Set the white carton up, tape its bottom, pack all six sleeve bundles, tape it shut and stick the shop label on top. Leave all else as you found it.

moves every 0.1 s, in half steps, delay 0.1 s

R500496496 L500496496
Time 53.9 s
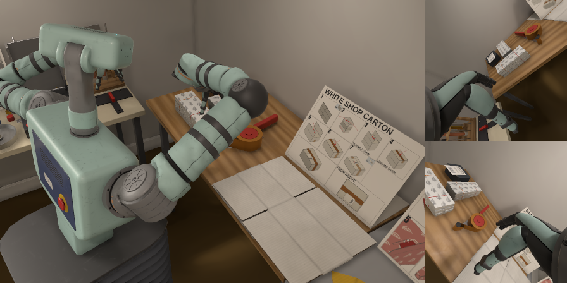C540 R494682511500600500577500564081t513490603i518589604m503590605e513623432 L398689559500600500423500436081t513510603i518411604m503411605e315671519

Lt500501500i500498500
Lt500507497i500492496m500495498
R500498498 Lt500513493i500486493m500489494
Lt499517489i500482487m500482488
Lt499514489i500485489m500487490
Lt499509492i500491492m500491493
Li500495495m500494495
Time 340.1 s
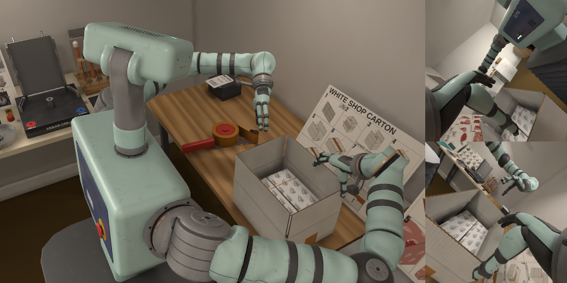C540 R573690436489598518452479585081t513483600i518595601m504596602e561660343 L529677480501588453498547588081t513513602i518409603m504409605e458653525

hold
hold
hold
hold
R500506498 L500512498t500493502i500503501m500503500
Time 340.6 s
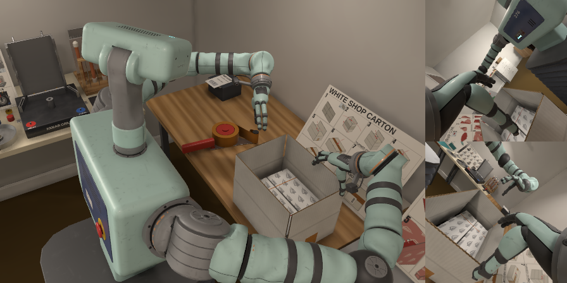C540 R572690437490598518452479585081t513483600i518595601m504596602e561660344 L528677480501588453498547588081t513513602i518409603m504409605e458653524

R498514498 L498528498t500487502i500508502m500509500
R498522498 L498544498t500486502i500511502m500511501
R498528496 L498556500i500508501m500506500
R498532496 L498562500t500499500i500506500m500506500
R498532498 L500562496t500503499i500504500m500505500
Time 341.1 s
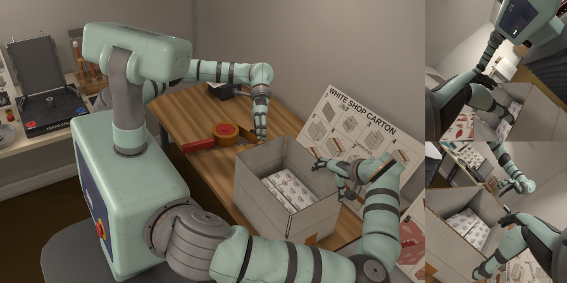C540 R572696436490598518452479585081t513483600i518595601m504596602e561662343 L528689480501588453498547588066t512498606i517420605m504419605e458657524

R493526507 L505550487t500503498i500503500
R486520520 L509538475t500502499m500501500
R480510533 L519524459t501492501i500506501m500503500
R473504543 L528514446t500497500i500501500m500501500
R469506548 L529518442m500500501
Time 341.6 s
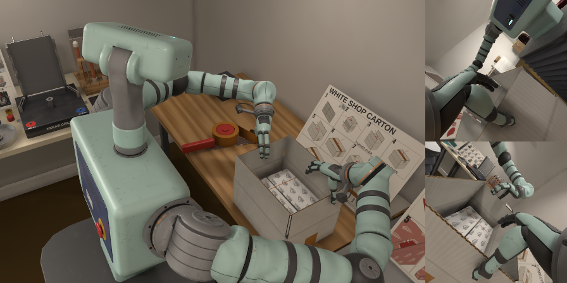C540 R569703442490598518452479585081t513483600i518595601m504596602e560666347 L532701474501588453498547588063t513500605i517425606m504424605e461664521

R469512548 L527528442t499497500m500499500
R471522546 L524540449
R473532543500502498500t500504501 L519548457t499494501i500499500
R474544539494502497500 L514550468t499493501
R478554535489500493500t499504501 L509548477t499492501
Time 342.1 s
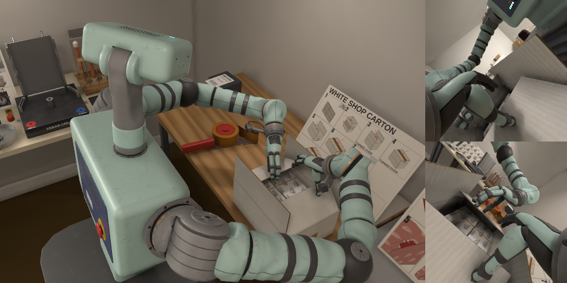C540 R561711455491598515452482586081t513482599i518595601m504596602e559670360 L539712460501589454498546589065t514501604i517424605m504423605e471672512

R483556526483500490500t499504501 L503530488t498493500
R486554520478500486500 L497504492
R489540511485500490500t499504501 L488464487500502500500
R495522505491500493500 L477426478498504500500
R498510500t500503501 L466402464498504500500t500503500
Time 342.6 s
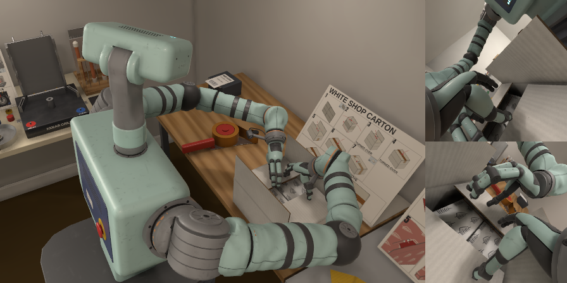C540 R559723460500600500451500587081t513484600i518595601m504596602e557670370 L538708457500588453499547588058t512494604i517423605m504423605e470671513

R498504498 L454394455500506500500t501504500
R498502498 L446402448500508500500
Rt500502501 L441418440498508500500
L434456435498508500500
L434494435498510500500t500501500
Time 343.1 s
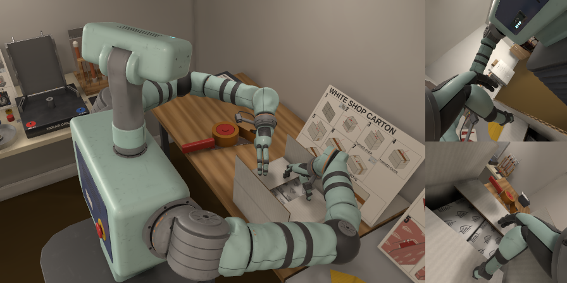C540 R559723460500600500451500587081t513484600i518595601m503596602e557670370 L523687441498589454505546589061t513497604i517423605m504423605e465663519

L452526455
Rt500501501 L477546478
Rm500500501 L500550498
L518542512500498500500
L535524526500492500500
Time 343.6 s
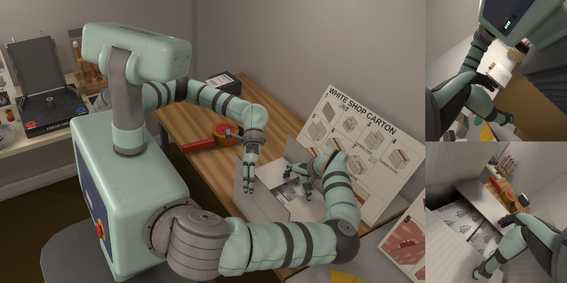C540 R559723460500600500451500587081t513484600i518595601m503595602e557670370 L519698437497588453507547588062t512498604i517423605m504423605e464669518

Rt500502500 L546512535500488500500
Rm500501500 L549512541500484500500
L547520543500480500500
Rt500501500 L543530543502478498500
Rt501500500 L537540542502478498500t496506499
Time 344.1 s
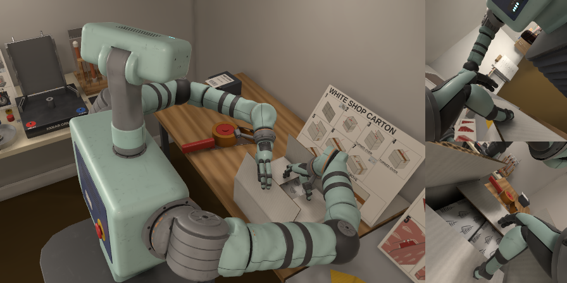C540 R559723460500600500451500587081t512485600i518595601m503596602e557670370 L532703447504588453492547588055t517491605i517423605m504423605e465671517

Rm501499500 L531550539500476500500t494510499
L522554534500476500500t493513499
Rt502499500 L511548525502480498500t493515499
Rm501499500 L504536516502486498500t493516498
L501520508t495515498
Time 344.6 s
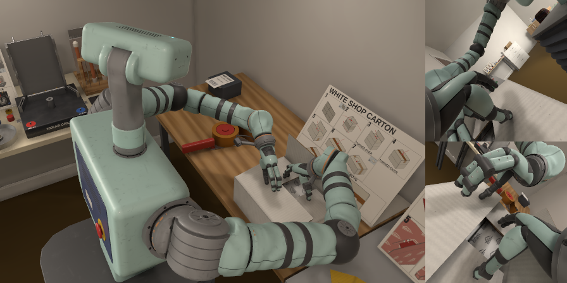C540 R559723460500600500451500587081t513484600i518595601m503596602e557670370 L537716455513588455476547585060t511495605i517423605m504423605e460677517

Rm501499500
L498502498t499510498
hold
R500496498t501497499i500502499m501501499 Lt500509498
R500474500 Lt500508499
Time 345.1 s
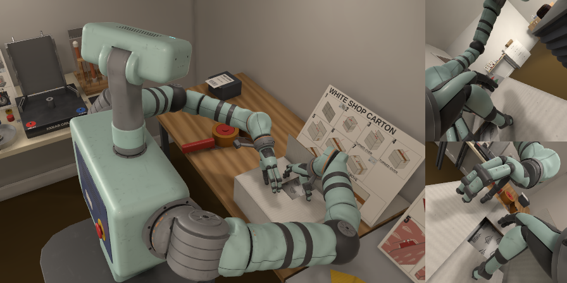C540 R559723460500600500451500587081t513483600i518595601m503597601e557670370 L537716455513588455476547585064t510499604i517423605m504423605e460677517

R504446500t500497499m501501499 Lt501508499
R510414501502500498500t499499500m500501500
R518392502503498494500t499500500 Lt501508499
R527388505503498492500t499501500m499500500 Lt502507499
R537398508505500489500 Lt502506499
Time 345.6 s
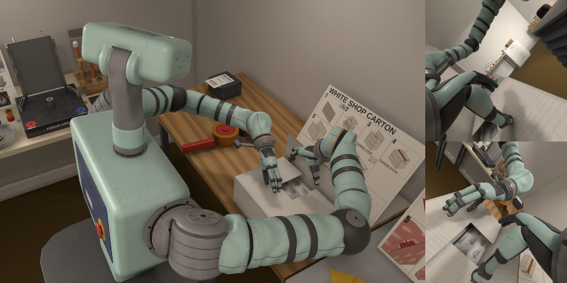C540 R564700460504600502451500587081t513481599i518597600m504598601e560657370 L537716455513589455476546585063t511499604i517423605m504423605e460677517

R560430511510498483500 Lt503505499
R580466515514498478500 Lt503505499
R576492513512498479500 Lt504504499
R557504509510498483500 Lt504503499
R529504505
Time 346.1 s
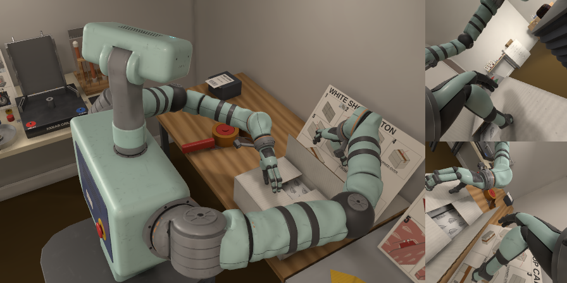C540 R582691464520597512449500586081t513482599i518597600m503597601e560652373 L538716455513589456476546585062t512498603i517423605m504423605e460677517

R506500499502500496500
Lt504504500
R498496498
Lt504503500
R498500498t500502501i500497502m500498502
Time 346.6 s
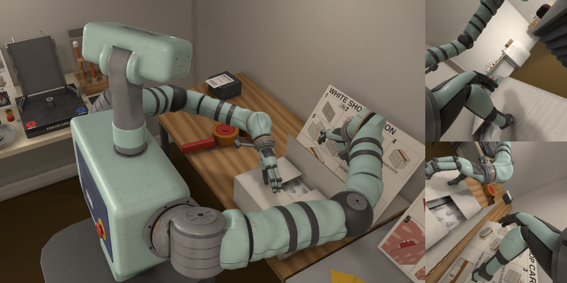C540 R584691464522597513449500586081t513482599i518597600m503597601e560652373 L537716455513589455476547585063t512498603i517423605m504423605e460677517

R498514498t500508505i500491505m500492505
R498528498t500511505i500487505m500489504
R494542497t500510504i500486504m500487503
R489550493t500512502i500489501m500488501
R474536483500498500500i500491500m500488500 Lt503502500
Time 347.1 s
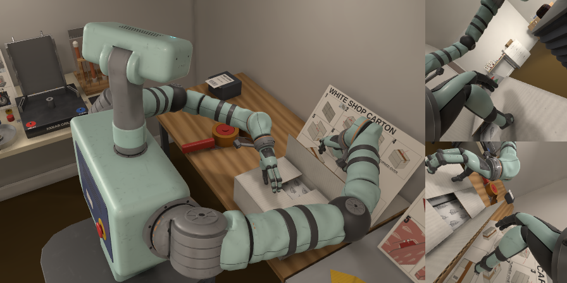C540 R583701464522597513449500586076t512494604i518581605m503583605e559657372 L538717455513589455476547585062t513498603i517423605m504423605e460677517

R456518471500496498500i500495500m500489500
R447510460498494498500t500503500i500494500m500495500
R443510456498492500500t500505500m500497500
R445520458498490500500t500505500 Lt503502500
R451532459496490498500t500505500
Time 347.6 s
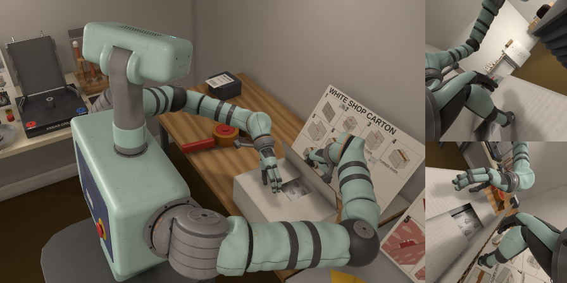C540 R571705456523596513445501584060t512502604i516574605m503574605e561659362 L537717455513588455476547585061t517497603i517423605m504423605e460677517

R457544463496490498500t500504500i502496500m500498500 Lt498503500
R466554468496490498500t501512500i502489500m500495500 Lt497503500
R477550477496490498500t501521498i502483499m500492499 Lt496503500
R488538483496492498500t500499500i502499501m500501500 Lt495503500
R495522491 Lt494503500
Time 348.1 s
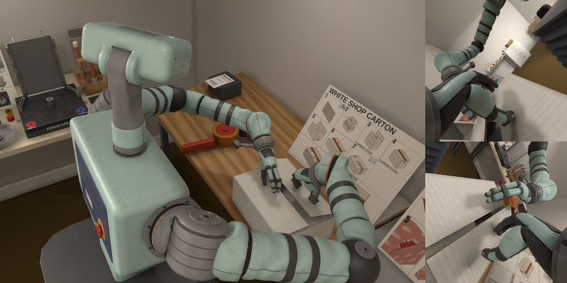C540 R562716448524596513439504579037t513517604i516566604m504568605e561665354 L537717455513588455476547585060t517496603i517423605m504423605e460677517

Ri502509501 Lt494502500
Ri503508500 Lt494502500
Ri503508500
R498502498498498500500i503507500
R494502487502492504500i503506500 Lt496502499
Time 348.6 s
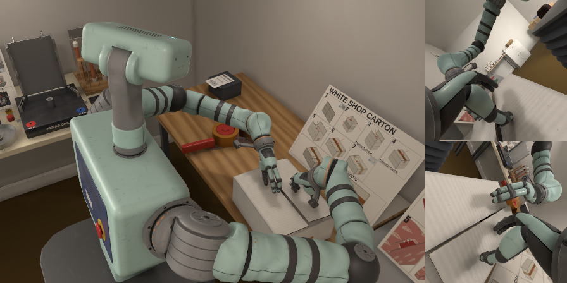C540 R562718447523596513438505578053t513507605i518572605m503572605e560666353 L537717455513588455476547585059t513495603i517423605m504423605e460677517

R491502473505484505500
R489504455505474505500
R489504441505464505500 Lt497502500
R493502436505460505500i501498500
R497502442502460504500i500496500 Lt498501500
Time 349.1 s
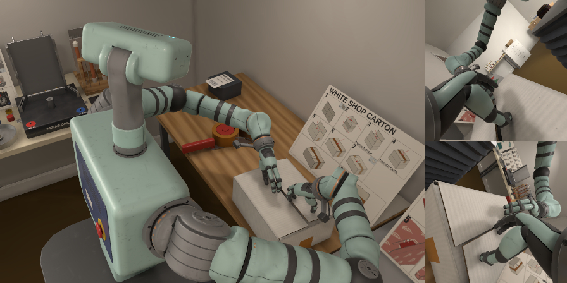C540 R559719435514596523419498559056t511507604i520577605m503573605e559667343 L537717455513588455476547585059t512495603i517423605m504423605e460677517

R499506458500472502500i498496500 Lt499501500
R501508476498484500500t504499500i498497500
R501510488498492500500
R502508496t505500500i499499500 Lt500501501
R500506500
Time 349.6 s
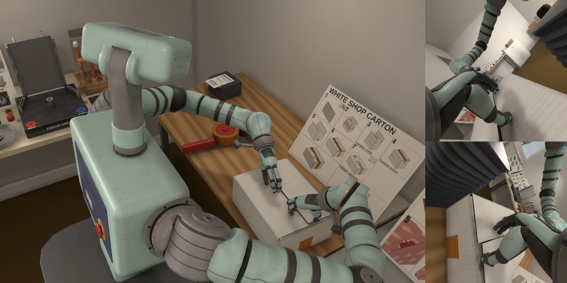C540 R559721429510597524411498546056t512505604i518574605m503573605e559666340 L537717455513588455476547585059t512495603i517423605m504423605e460677517

hold
R500502500t500501500i500498500
Rt498500500
Ri501498500 L498496500t501495500i500503500m500503500
Ri501498501 L495482507502498498500i500505500m500505500
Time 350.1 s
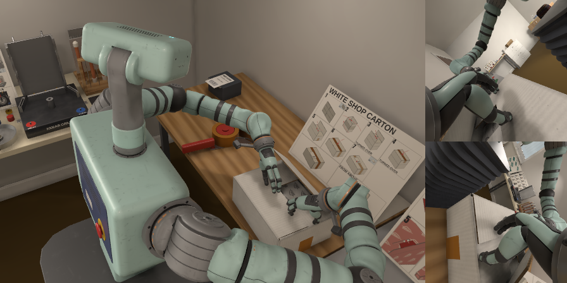C540 R558721429509597524411497546055t513506604i517573605m503573605e559667340 L537717455513588455476547585058t512494604i517424605m504424605e460677517

L486468518504498496500i500505500m500505500
Ri501498501 L469468544511496487500i500505500m500505500
L452476572518492480500t500496500i500502500m500501500e422476539
Ri502497500 L440486592523490475500t501486499i500508500m500503500
L437494600525490473500t500498500i500502500m500501500
